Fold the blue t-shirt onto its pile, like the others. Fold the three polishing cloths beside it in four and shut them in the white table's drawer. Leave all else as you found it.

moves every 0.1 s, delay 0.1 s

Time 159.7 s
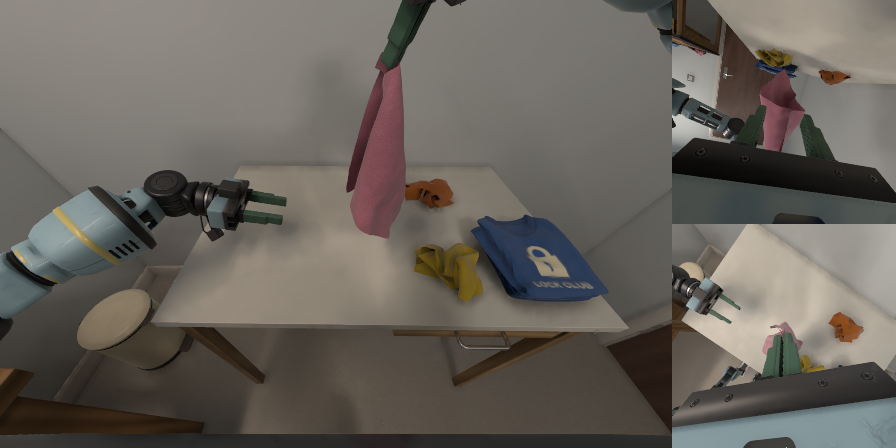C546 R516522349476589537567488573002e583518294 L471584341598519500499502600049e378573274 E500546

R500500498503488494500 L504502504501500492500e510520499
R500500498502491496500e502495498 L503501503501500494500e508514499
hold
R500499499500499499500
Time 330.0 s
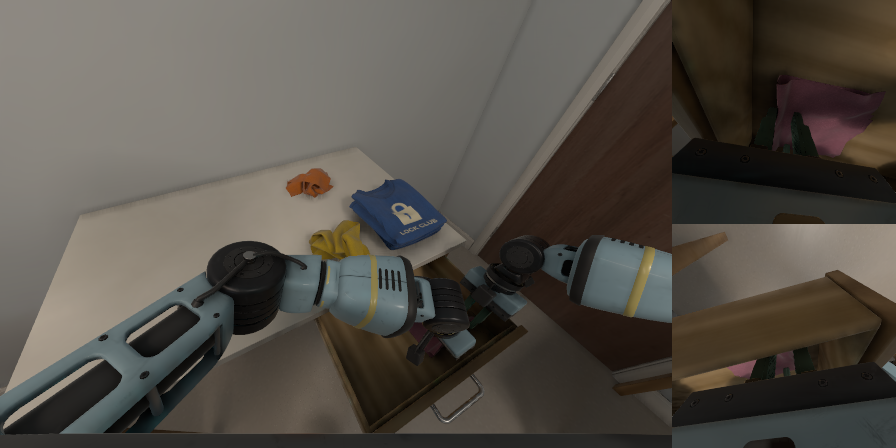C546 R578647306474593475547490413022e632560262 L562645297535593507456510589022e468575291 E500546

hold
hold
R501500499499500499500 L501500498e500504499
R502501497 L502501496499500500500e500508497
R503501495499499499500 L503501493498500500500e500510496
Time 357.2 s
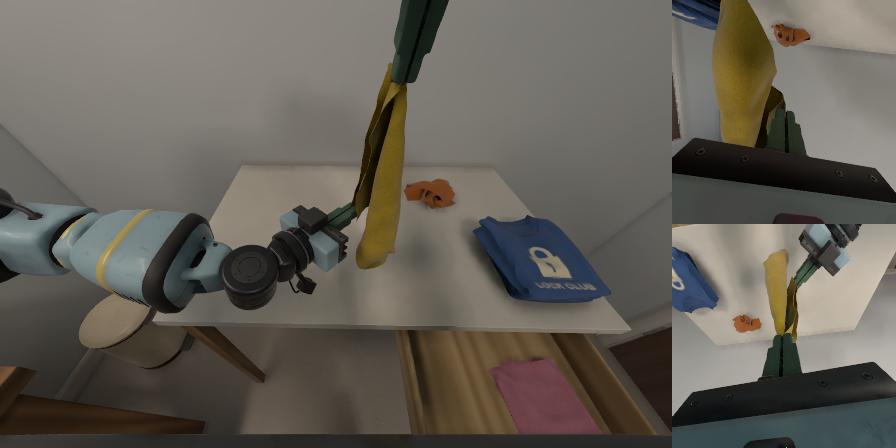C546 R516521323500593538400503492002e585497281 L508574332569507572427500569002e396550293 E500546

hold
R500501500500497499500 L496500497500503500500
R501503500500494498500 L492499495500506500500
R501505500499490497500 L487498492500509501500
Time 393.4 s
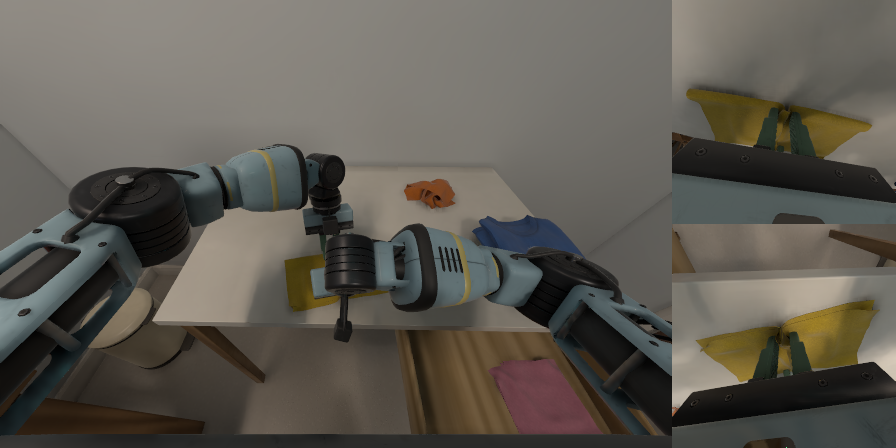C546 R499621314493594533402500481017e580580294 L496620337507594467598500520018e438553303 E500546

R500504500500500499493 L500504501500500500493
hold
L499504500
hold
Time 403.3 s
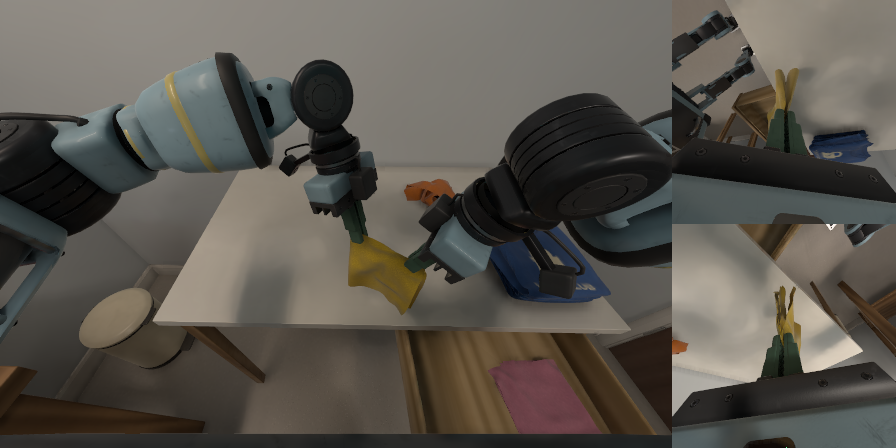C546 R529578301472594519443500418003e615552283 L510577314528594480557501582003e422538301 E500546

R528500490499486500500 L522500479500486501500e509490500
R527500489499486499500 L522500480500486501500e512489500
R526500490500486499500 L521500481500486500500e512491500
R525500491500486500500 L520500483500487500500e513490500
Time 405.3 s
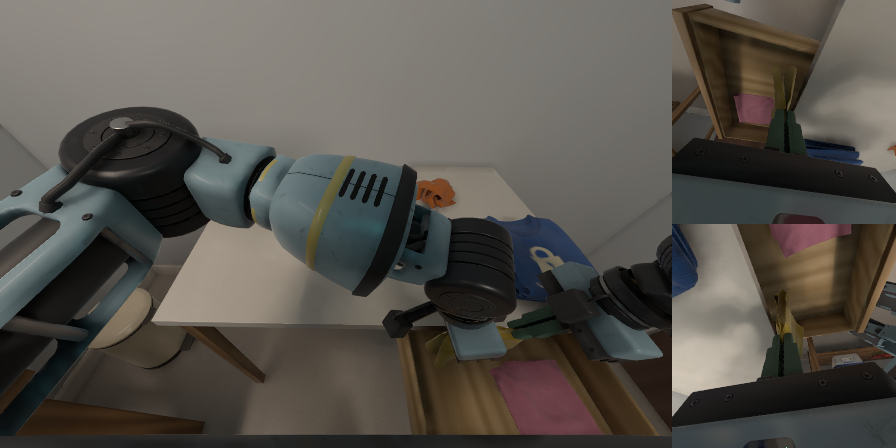C546 R571602285465594506498506400003e645548226 L548600285535594506499494600003e455535299 E500546

hold
hold
hold
hold
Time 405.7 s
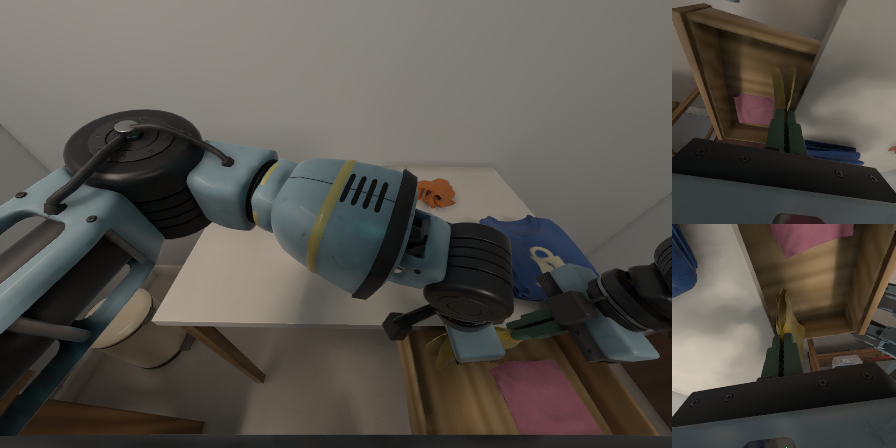C546 R571603285466594506499507400003e645548226 L548601285535594506499494600003e456536299 E500546

hold
hold
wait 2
L499501501
R500503503 L499503503
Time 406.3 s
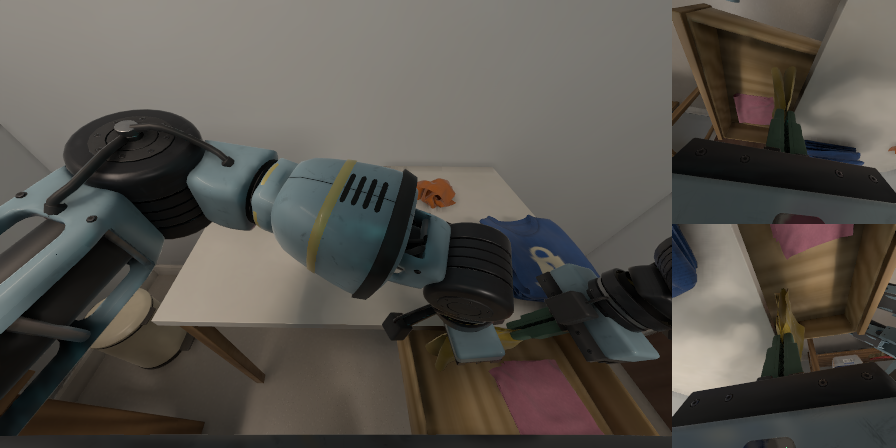C546 R571603285466594506499507400003e645548226 L548601285535594506499494600003e456536299 E500546

R500506506 L498506506
R500510508500501500500 L498510508
R500513509 L498514509
R500514509501501499500 L498515509501500501500
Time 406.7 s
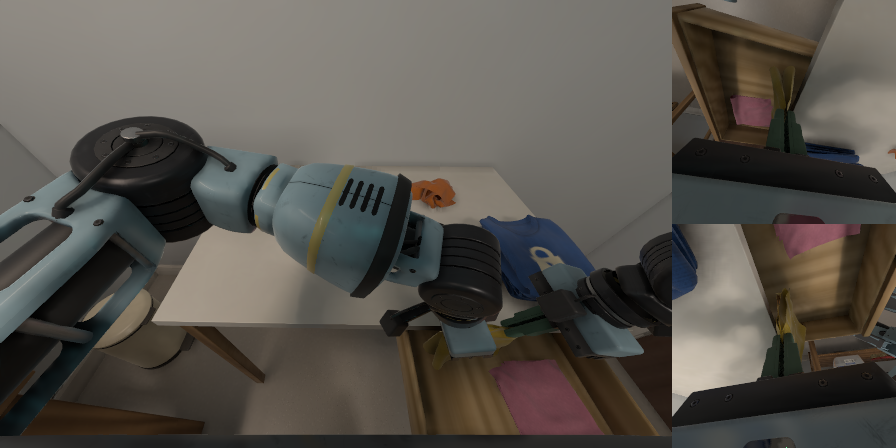C546 R571606287465594506499506400003e645549228 L548604287535594506499494600003e455537300 E500546

R500514509 L498515509
R500515508501501499500 L498516508501500501500
R500515506 L497517506
R500515503 L498516502501501501500
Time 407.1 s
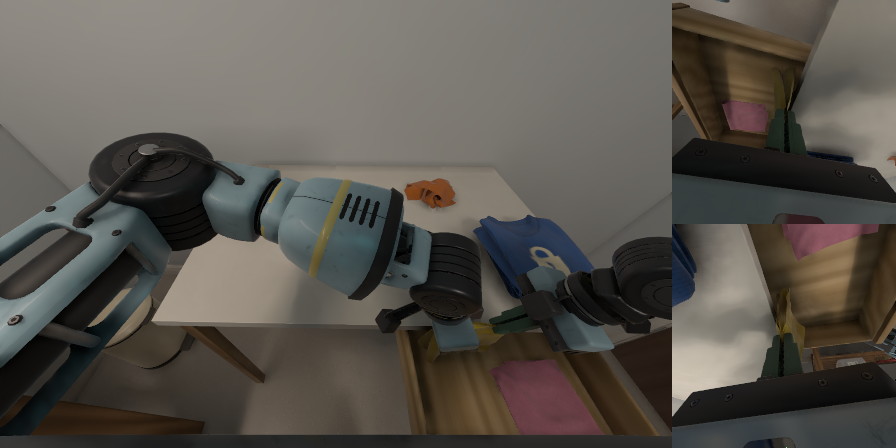C546 R571612290466594508498508400003e644552231 L548610290534594507499493600003e455541300 E500546

R501515499 L498515499
R501512493 L498512493e504502499
R501509488 L498509487
R501507486499501499500 L498508485500500501500
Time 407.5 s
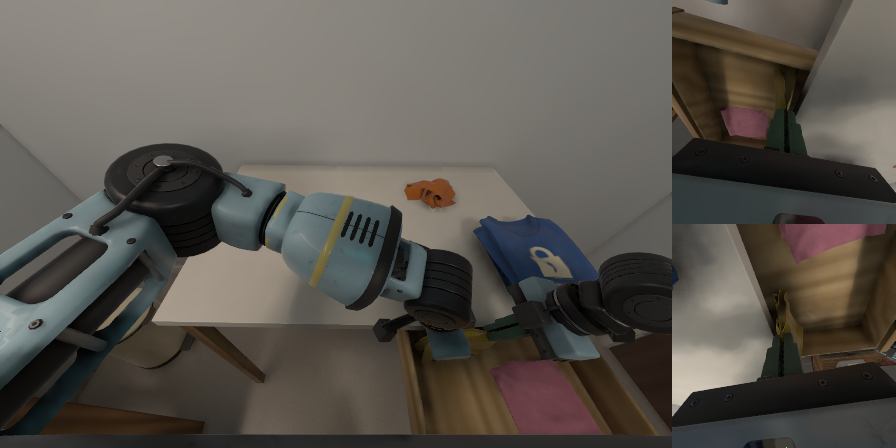C546 R571618288466594508498508400003e644553231 L548616288534594507500492600003e456544300 E500546

R500508485 L498508485499500501500
R501509487499501500500 L499509487499501501500
R501510487499500500500 L499511487499501501500
R501511487498500499500 L499511487498501501500
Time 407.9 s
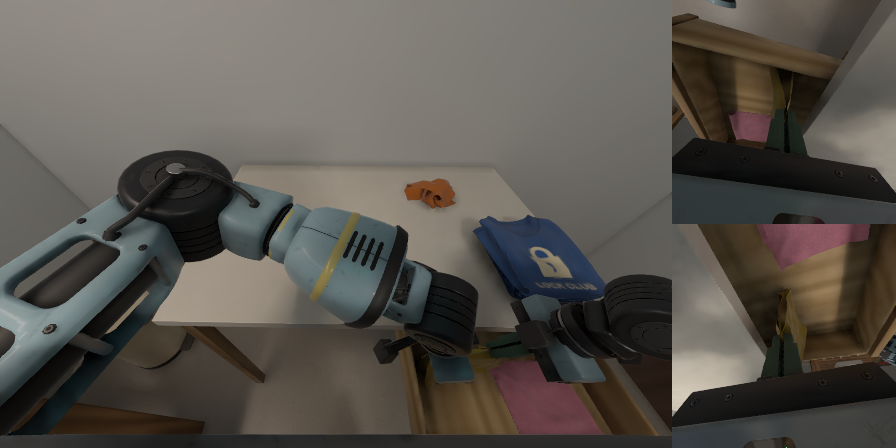C546 R571621282466594507498506400003e645551227 L547619282534594506500494600003e457546300 E500546

R501511488498500499500 L498512487498501501500
R501512489498500500500 L498513488498500501500
R501512490498500500500 L498512488
R501510491 L499510491499501501500
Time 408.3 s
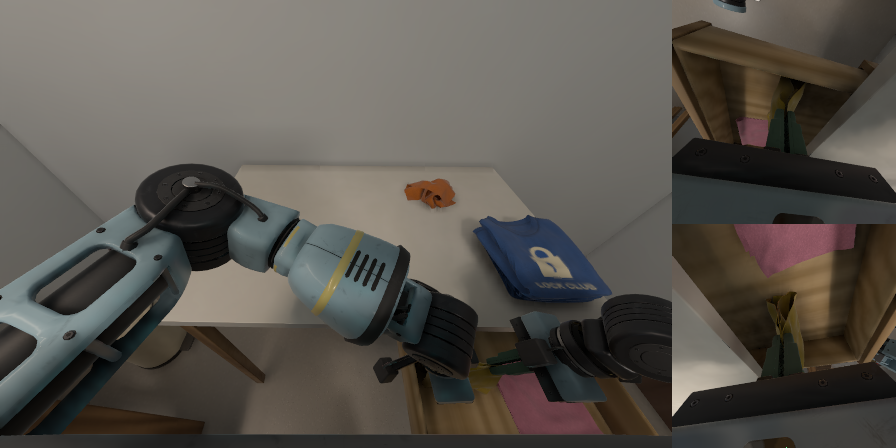C546 R571626276465594504498503400003e645550225 L547624277534594503500497600003e459550299 E500546

R501507494499501499500 L498508494
R501504498 L498505497
hold
hold
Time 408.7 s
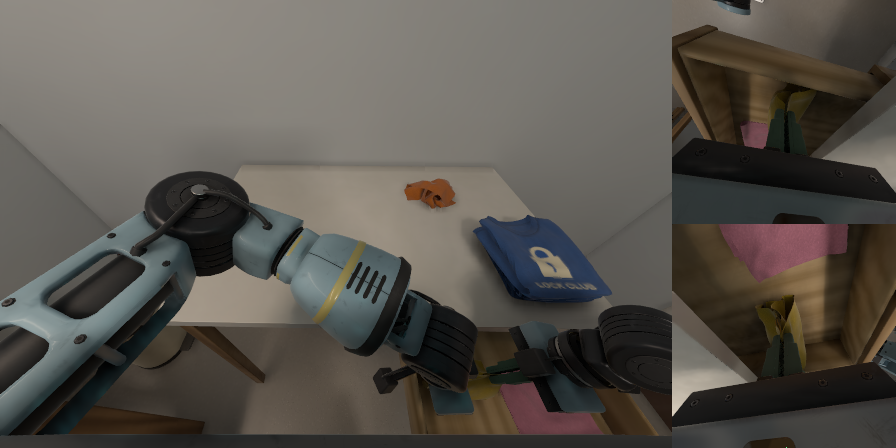C546 R571629274466594503498502400003e645551225 L547627274534594502500498600003e460552299 E500546

hold
R501497501 L499497501e500494500
R501493502 L499493502e500491500
R501488504501500499500 L499489504502500500500
R501486507502500499500 L499487507
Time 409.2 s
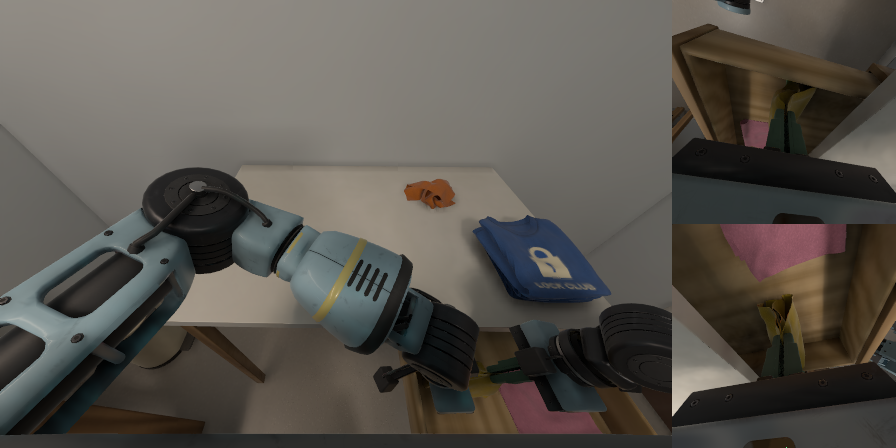C546 R571627274466594502498502400003e645550225 L547625274534594502500498600003e460550299 E500546

R501485509502501500500 L499486510502500501500
R501486511502501500500 L499486512503500501500
R501487513503500499500 L499488513503500501500
R501489515503500499500 L499490515503500501500
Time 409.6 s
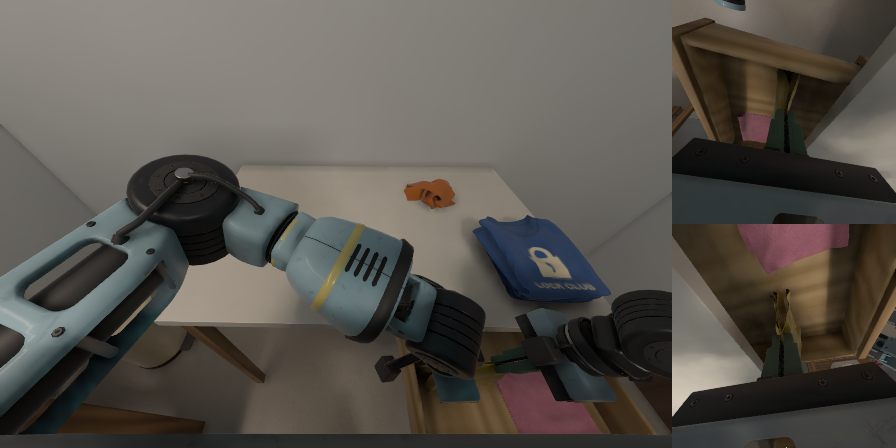C546 R571621277466594505498505400003e645549224 L548619278535594505500495600003e459547299 E500546

R501491517503501500500 L499492517504500501500
R501493518503502500500 L499494517504500500500
R501497519503501499500 L499498518503500500500
R501501518503501499500 L499502518503500501500
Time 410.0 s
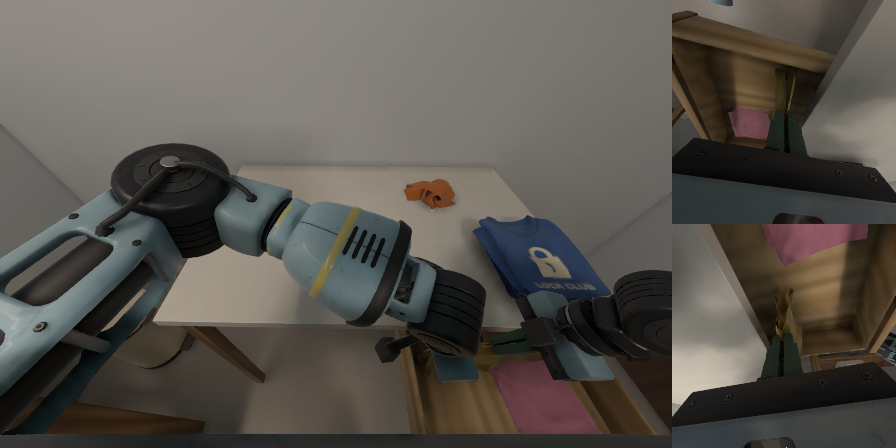C546 R571617284466594509497509400003e645550227 L548615284535593509499490600003e457544300 E500546

R501504515503501500500 L499505515503500501500
R501505510 L499505510e500497500
L498503506e500497500
R501501502501501499500 L498501502501500501500
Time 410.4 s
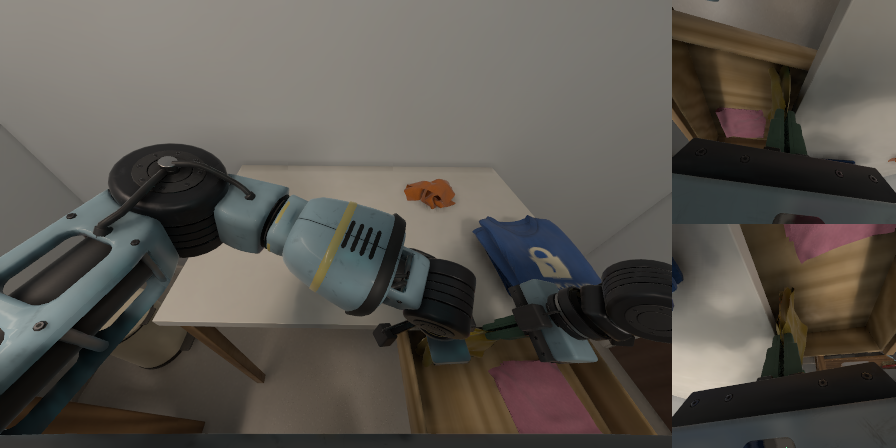C546 R571618290466593513497512401003e644553230 L548616290535593512499487599003e457544300 E500546

L499501501
hold
hold
L498501501
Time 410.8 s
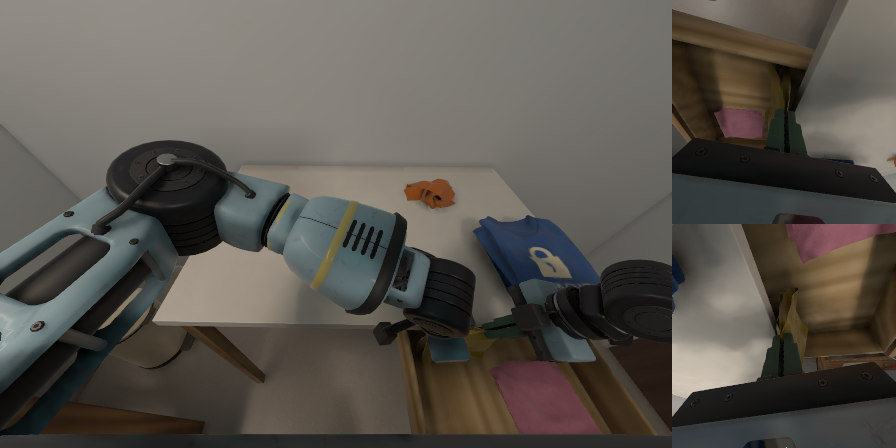C546 R571618290466593514497513401003e644553230 L548616290535593513499487599003e457543300 E500546

hold
hold
hold
hold
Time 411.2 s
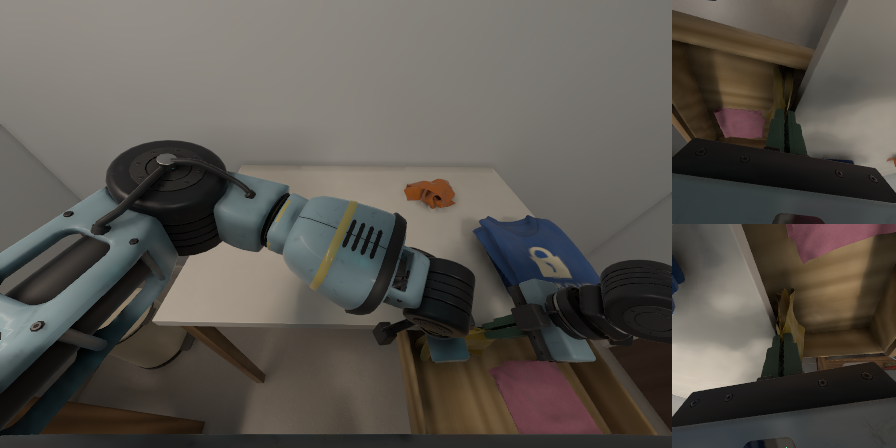C546 R571618290466593514497513401003e644553230 L548616290535593513499487599003e457543300 E500546

hold
hold
hold
hold
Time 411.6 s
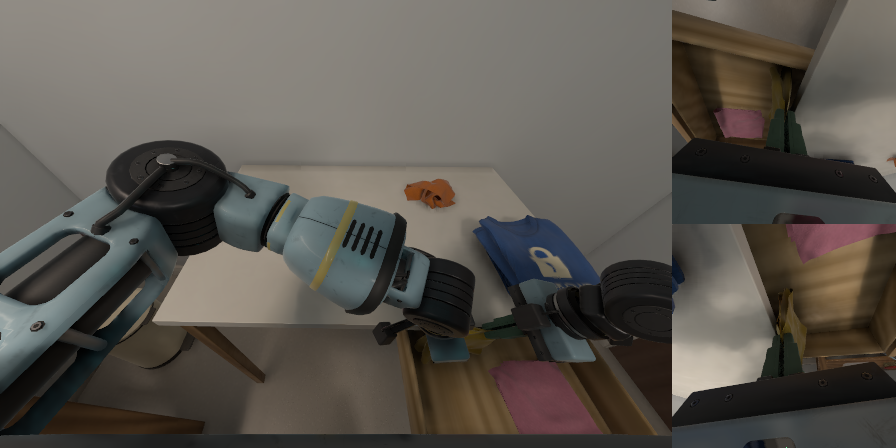C546 R571618290466593514497513401003e644553230 L548616290535593513499487599003e457543300 E500546

hold
hold
hold
hold
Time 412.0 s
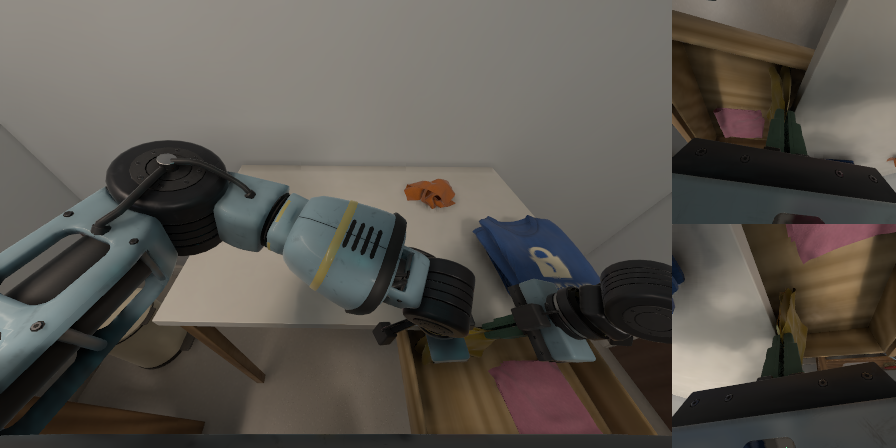C546 R571618290466593514497513401003e644553230 L548616290535593513499487599003e457543300 E500546

hold
hold
hold
hold
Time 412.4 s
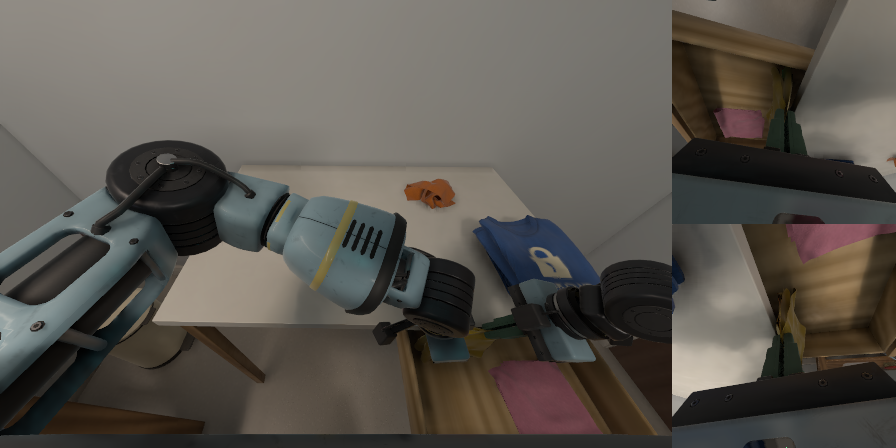C546 R571618290466593514497513401003e644553230 L548616290535593513499487599003e457543300 E500546

hold
hold
hold
hold
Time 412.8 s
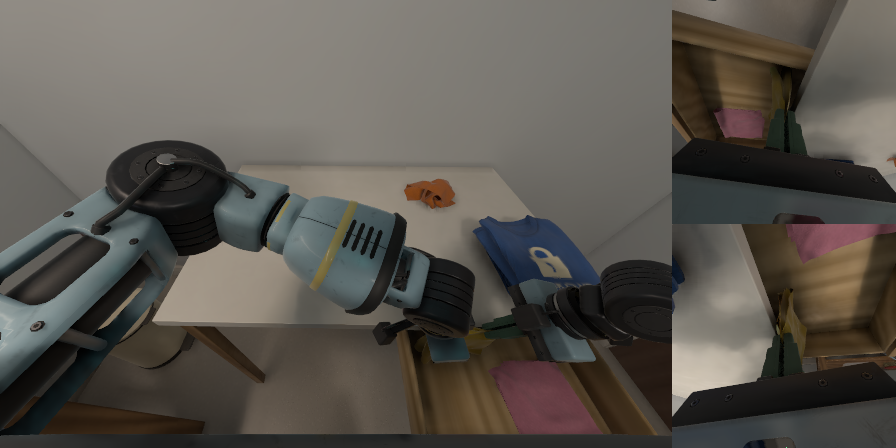C546 R571618290466593514497513401003e644553230 L548616290535593513499487599003e457543300 E500546

hold
hold
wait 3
R501503501 L498504500501500501500
R501505500 L498506499
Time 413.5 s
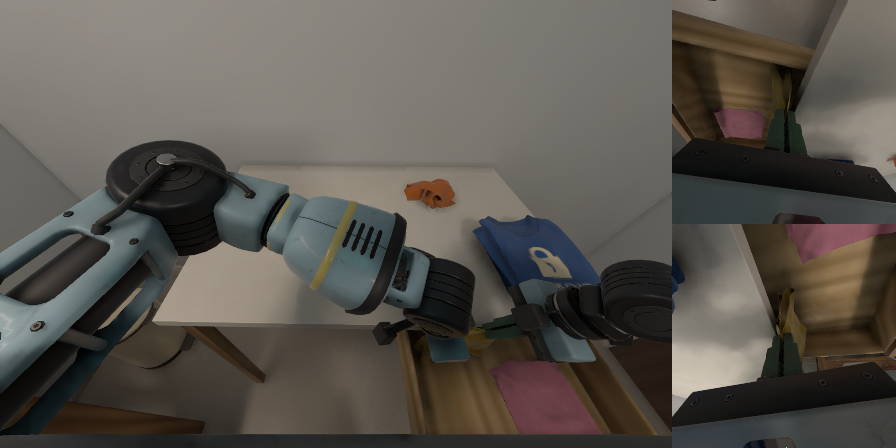C546 R571619290466593514497513401003e644553230 L548617290535593513499487599003e457543300 E500546

R501507497 L498508496500500501500
R501508494500500500500 L498509494
R501507491499500500500 L499509491499500501500
R501506489498500499500 L499507489
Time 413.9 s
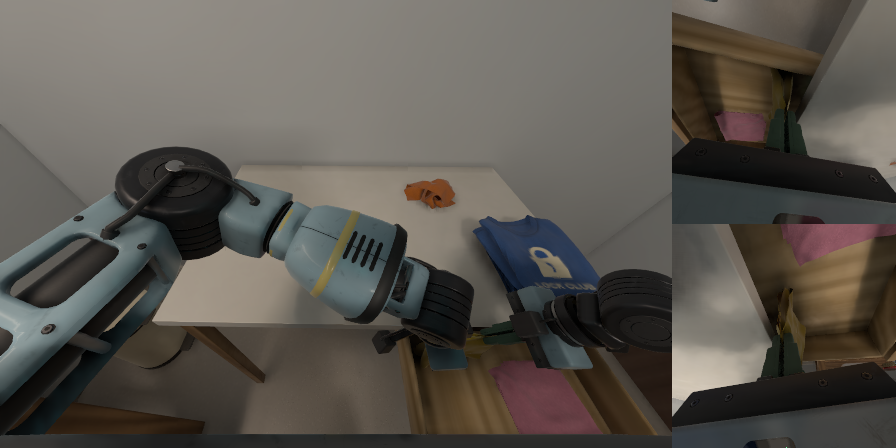C546 R571622288466593513497513401003e644553229 L547620288535593513498487599003e457545300 E500546

R501505489 L498505488499501501500
R501504488498501500500 L498505488498501501500
R501505488498501500500 L498505488
R501505489498500499500 L499505488498500501500
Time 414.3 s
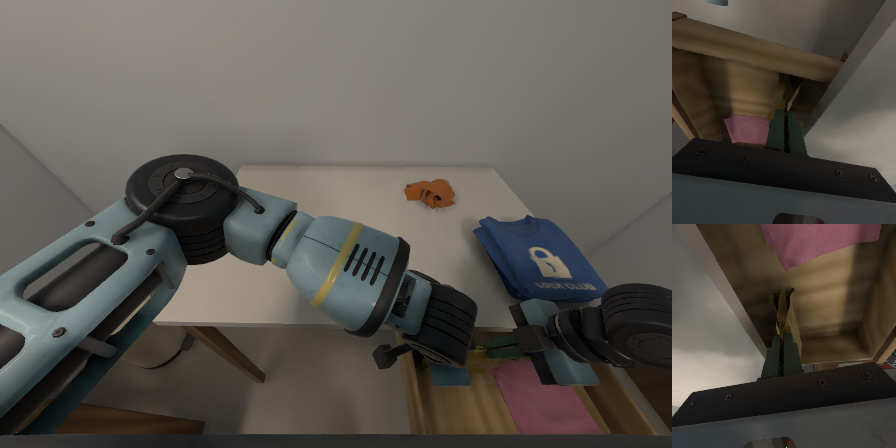C546 R571623282466593510497510401003e645551227 L547622283535593510499490599003e458547299 E500546

R501504489498500499500 L499505488498501501500
R501505488497500500500 L498505488498501501500
R501505488497500500500 L498506488498501501500
R501506488497500499500 L498506488498501501500e503503499
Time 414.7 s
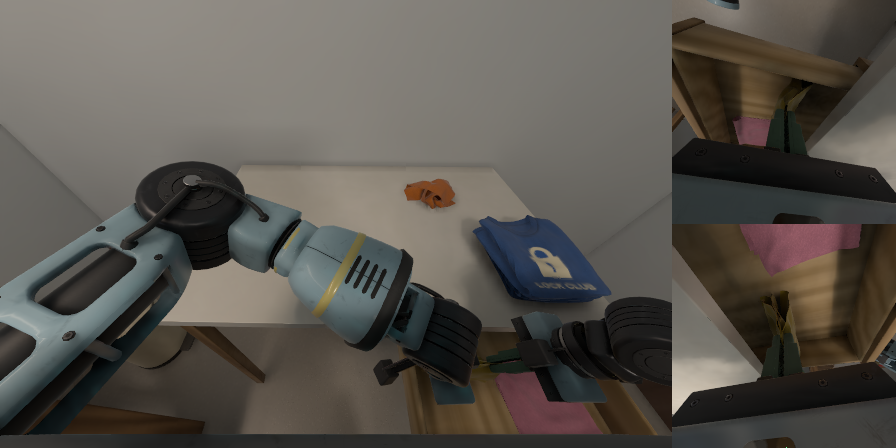C546 R571625277465594507498506400003e645550225 L547624277535594507499493600003e459549299 E500546

R501507489 L498507489498501501500e503503499
R501507489498500499500 L498508489497501501500e503503499
R501507490497500500500 L499508489e503505499
R501508491497500500500 L499508490498501501500
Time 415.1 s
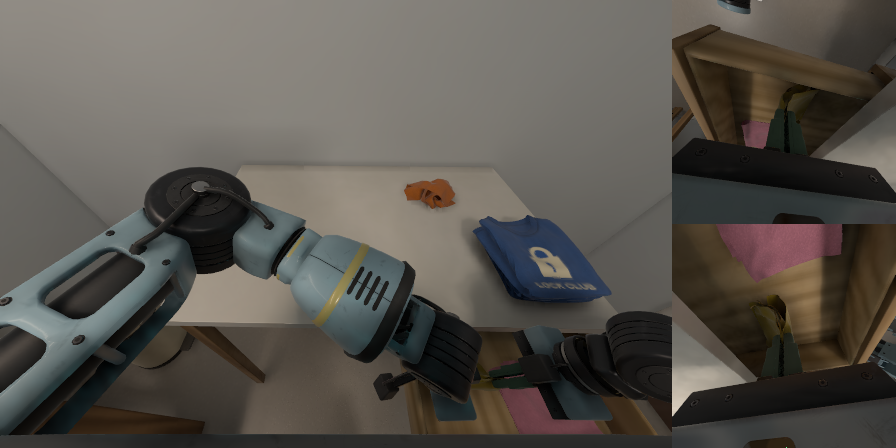C546 R571628272466594503499503400003e645549223 L547627272535594503500497600003e461551299 E500546

R501507493 L498508492498501501500
R501506495499500499500 L498506495
hold
hold
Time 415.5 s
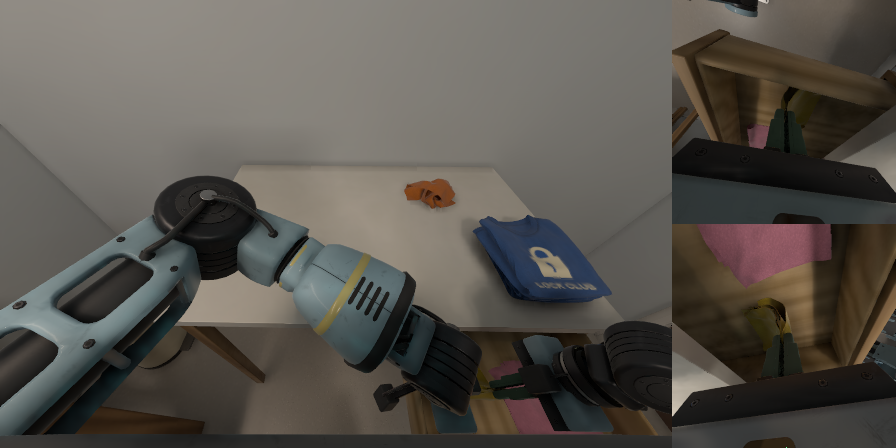C546 R571631268466594501500500400003e645549223 L547629269534594500500499600003e461553298 E500546

hold
L499502500500500501500
R501502499499501499500 L499503498
R501503498 L498504497499501501500
R501504497499500500500 L498505496
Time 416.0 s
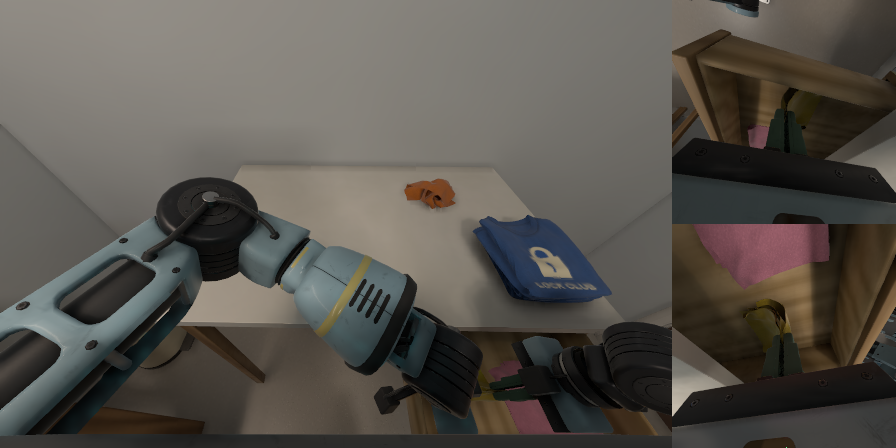C546 R571631268466594500499500400003e645549223 L547629268534594500500500600003e462554298 E500546

R501505497499500500500 L498505496499501501500
R502505496 L499505496
R502504496499501499500 L499505496499500501500
R501504497 L499505496
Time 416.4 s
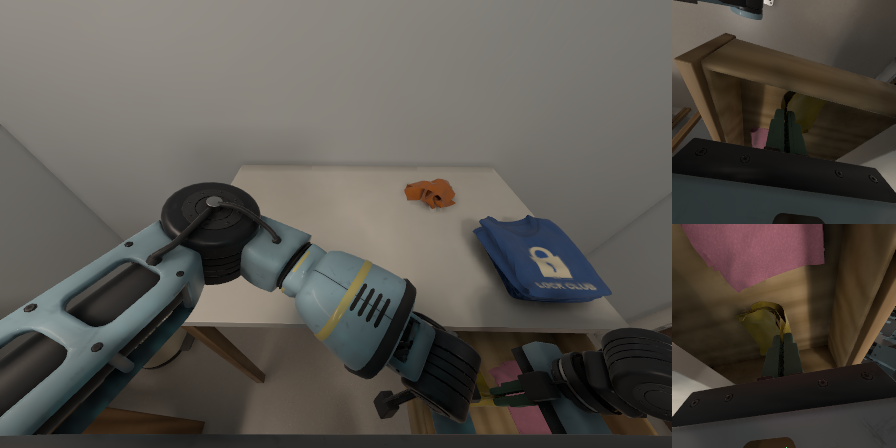C546 R571633266465594499500498400003e645549223 L547631266534594498501502600003e462555298 E500546

R501505498499500499500 L498505496499501501500
R501505497 L498505496
R501505497499500499500 L499505496
R502505497 L499505496499501501500
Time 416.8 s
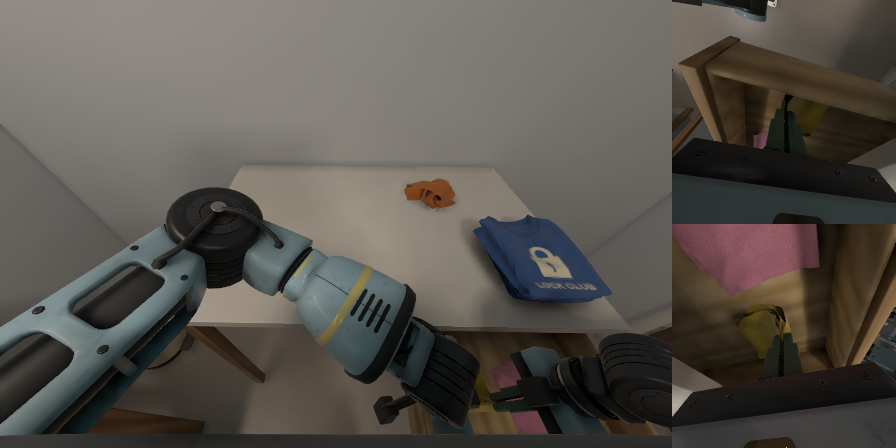C546 R571635264466594497500497400003e645550223 L547633265534594497501503600003e462557298 E500546

R502505497498501500500 L499505496
R501505498 L498506497
R501506498499500499500 L498506497499500501500
R501505497 L498506496
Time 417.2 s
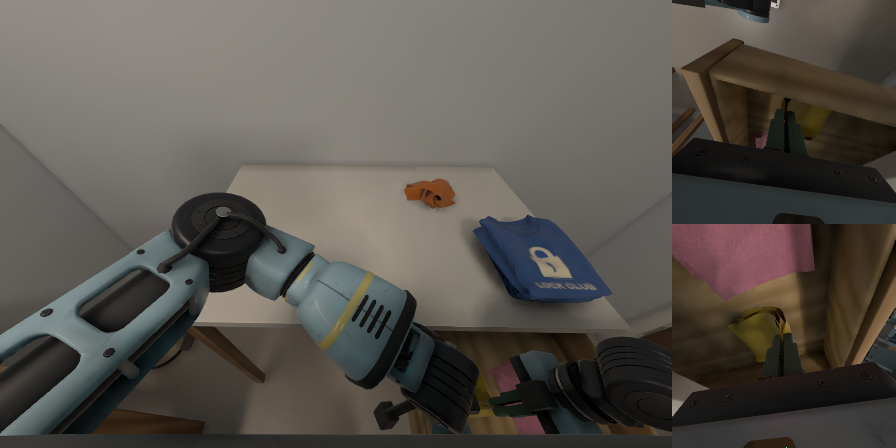C546 R571637263465594495500495400003e645550223 L547635263534594495501505600003e463558297 E500546

R501505497499500499500 L498506497499501501500
R501505498 L498506497
R501506498 L498506497
R502506498499501499500 L499506497500501501500
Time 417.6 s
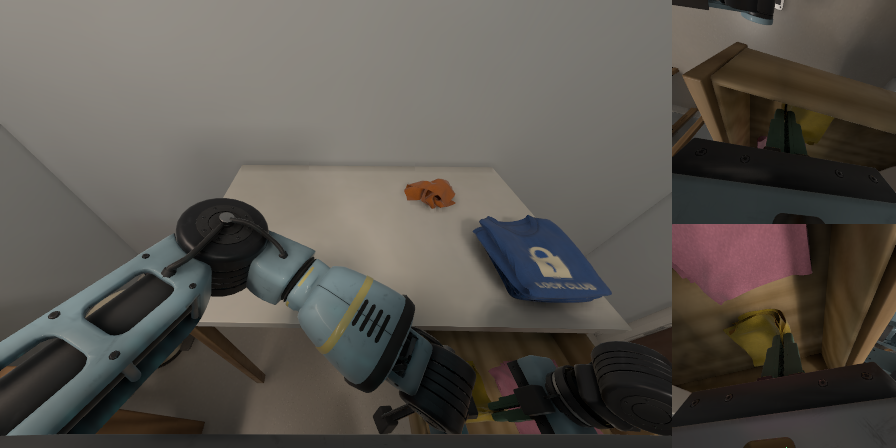C546 R570639261466594494500494400003e645551224 L547637261534594493502506600003e463560297 E500546

R502505498 L499506497499501501500
R501505498499500500500 L498506498
R501506498 L498506498
R502506498499500499500 L498506497499501501500
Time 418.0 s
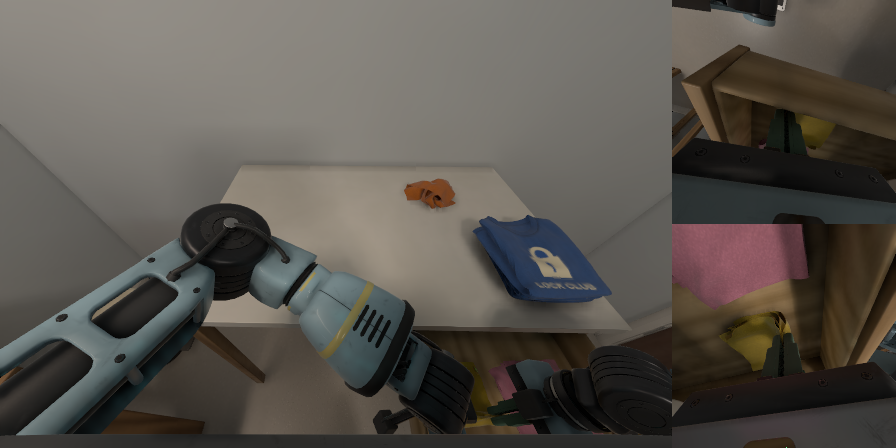C546 R571641260465594493500492400003e645552224 L547639260534594492502508600003e464562296 E500546

R502506498 L498506497
R501506498499500499500 L498506498
R501506498 L498506498500500501500
R501506498499501499500 L498506498499500501500
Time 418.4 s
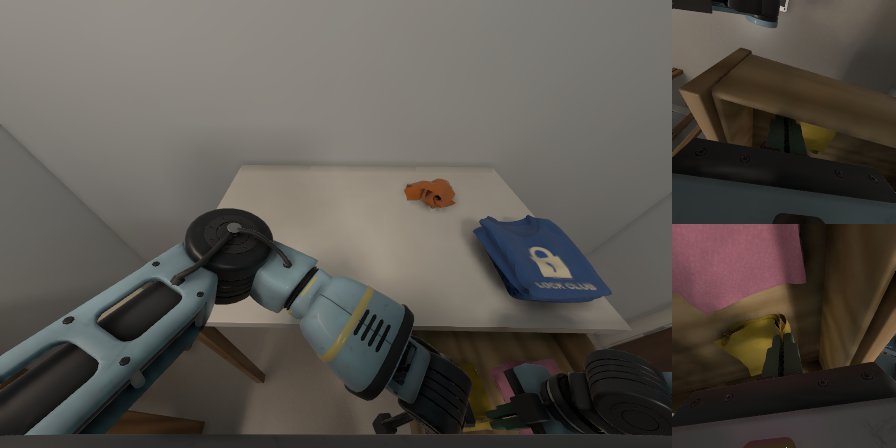C546 R571643259466594491501491400003e645553225 L547641259534594491502509600003e464564296 E500546

R501506499 L498507498e497509499
R502506499499500499500 L498507498e497512498
R502505499 L499506498500501500500e497512498
R502504499 L499504499e497508499
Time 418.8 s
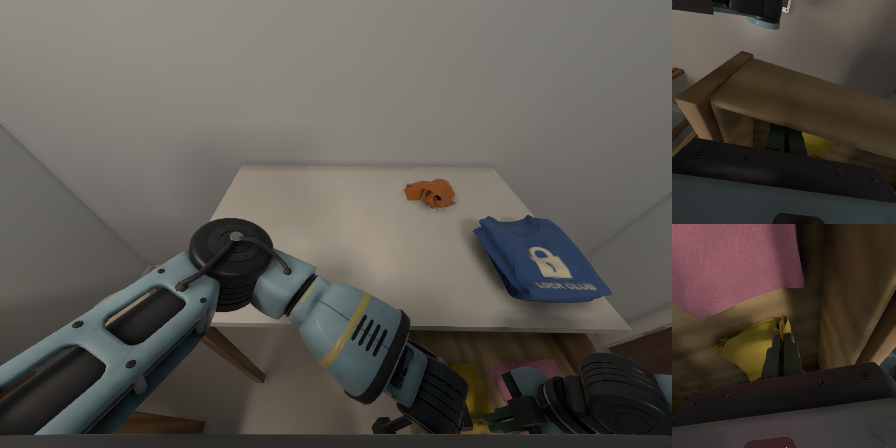C546 R571645258466593490501490401003e644555225 L547644258534594490502510599003e463568295 E500546

hold
hold
R501501499 L498502499500501501500
R501502498499500500500 L498502497499501502500
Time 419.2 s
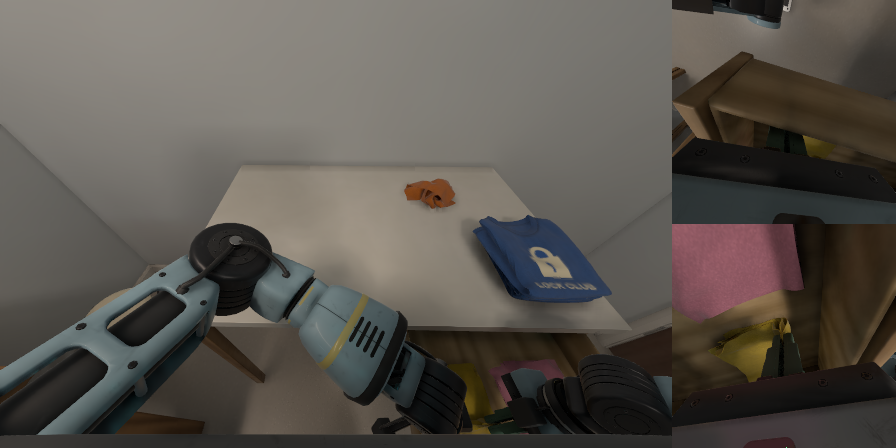C546 R571646257466593490501490401003e644555225 L547644257534593489502510599003e463569295 E500546

R501502497 L498502497
R501502497499500499500 L498502497499501501500
R501501498499500499500
hold
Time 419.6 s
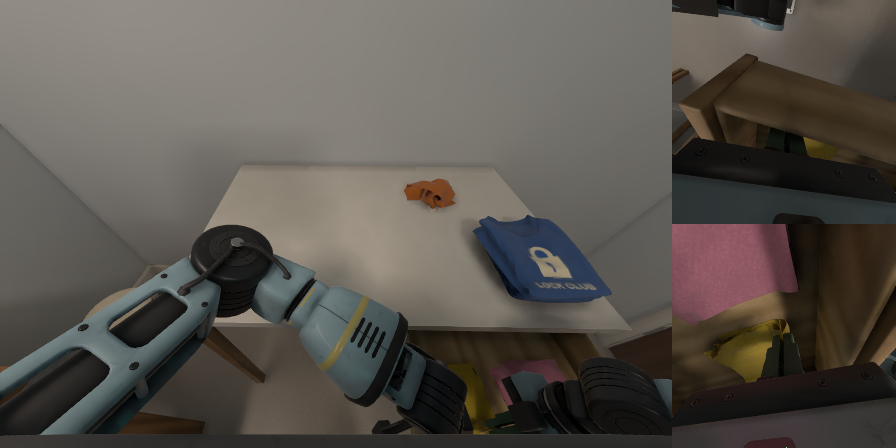C546 R570646256466593488501488401003e644555225 L547645256534593487503512599003e463570295 E500546

hold
R500500500500500500500 L500500500500500500500
hold
hold
hold
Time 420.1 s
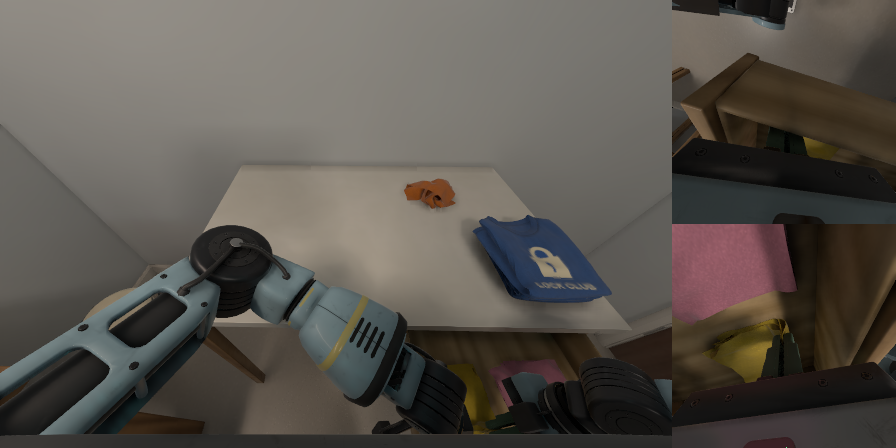C546 R570646255465593488502488401003e644555225 L547644256534593487503513599003e463570295 E500546

R500500500500500500500 L500500500500500500500
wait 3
R500500500500500500508 L500500500500500500508
R501501501500500499500 L499501500501500501500
R502502501500501498519 L498502499501501501511
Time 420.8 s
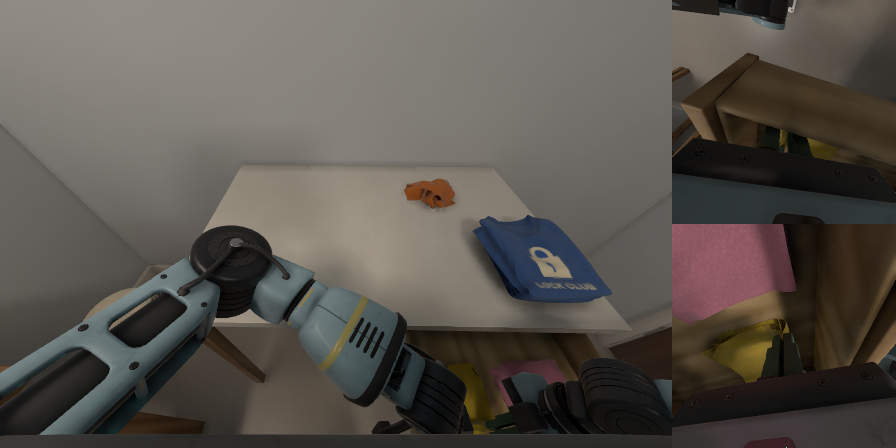C546 R570646255465593488502488401003e644555225 L547644256534593487502513599011e462570295 E500546

hold
R500501499
hold
hold
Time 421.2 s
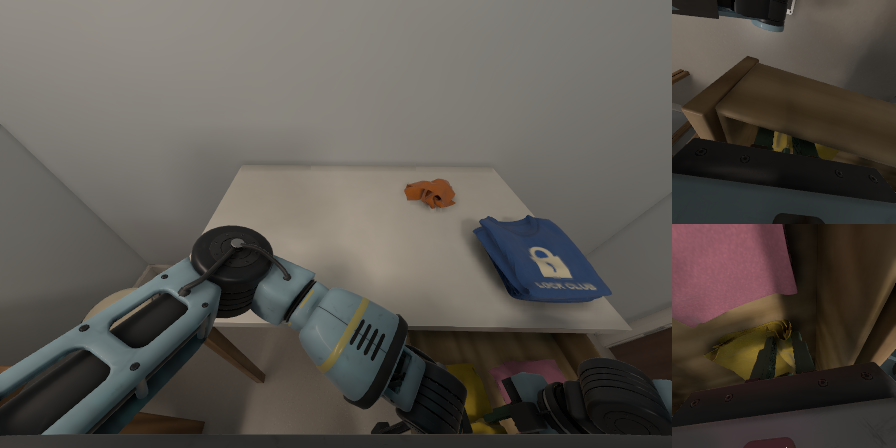C546 R571647255467594488501488401022e644555225 L547645255533593488503512599022e463570295 E500546

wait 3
R500500499 L500500498
R500500497 L501500496
R500500495499499500500 L501500495499499500500
R500500494498499501500 L501500494
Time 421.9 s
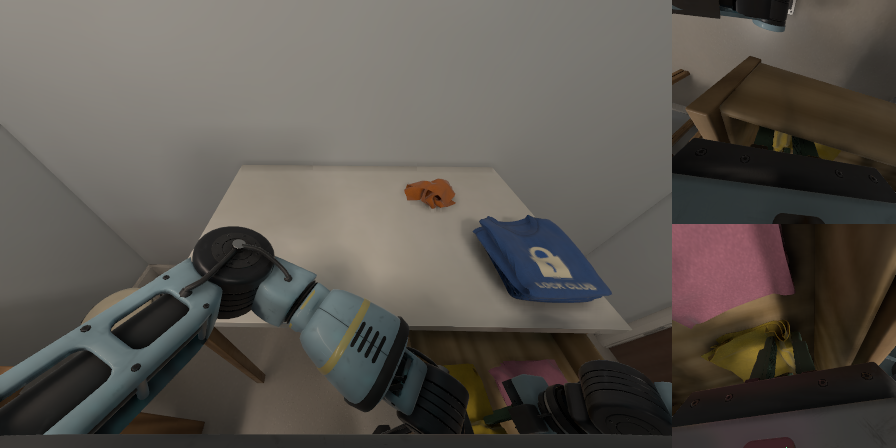C546 R571647254467593488501488401022e644555225 L547645254533593488503512599022e463571294 E500546

R499500493498499501500 L500500494498500500500
R500500493497500500500 L500499493497501500500
R500499495 L500499495497501499500
R500499497498500500500 L500499496
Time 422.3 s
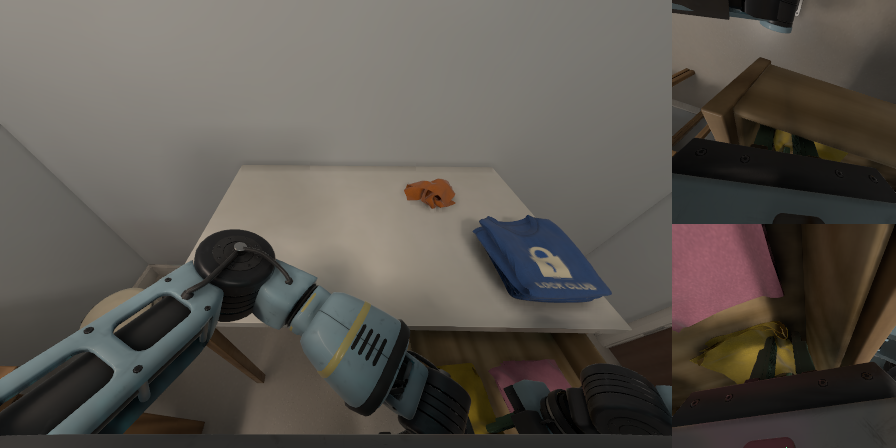C546 R571646252466593484502484401022e644554225 L547645252534593484503515599022e463572294 E500546

R500499498 L500499498499500500500
hold
R500500500
hold
R500499500
R500495500 L500495500
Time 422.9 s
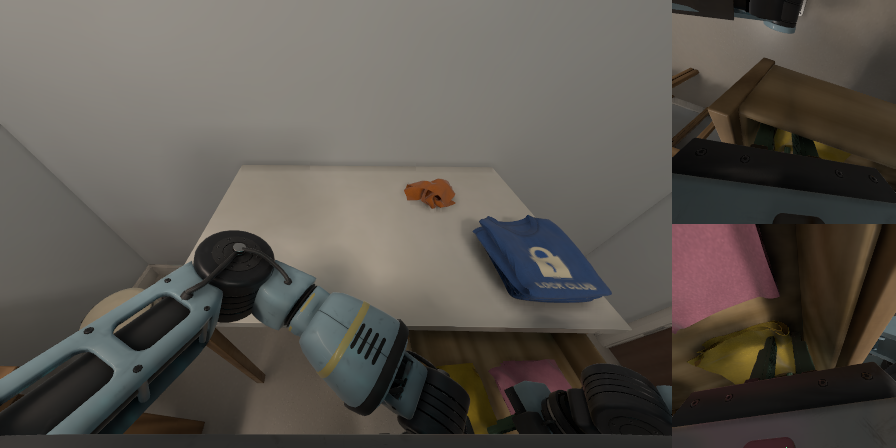C546 R571646251466593483502483402022e645554224 L547644251534593483503517599022e463572294 E500546

R500489500 L500489501
R499482501501500500500 L500482502501500500500
R500481502 L500478502
R500489501 L500486502
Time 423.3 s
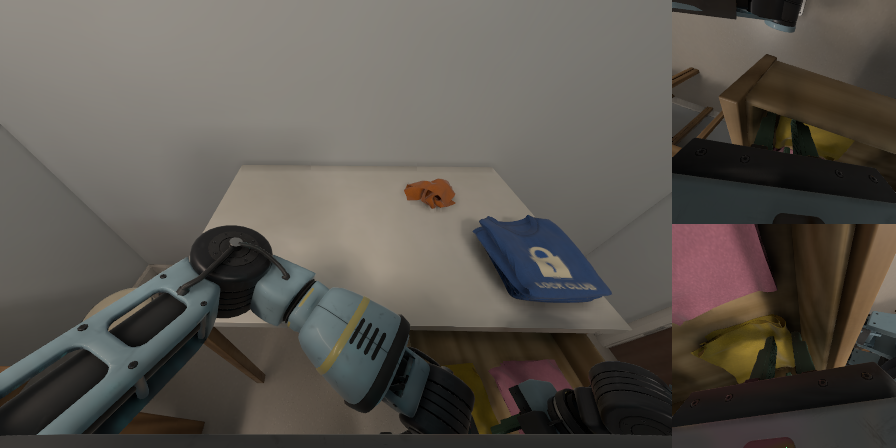C546 R570641251466593484502484401022e645551223 L547640251534593484503516599022e463570295 E500546

R500497501 L500496501
hold
hold
R500496508499499501500 L500495507501500500500
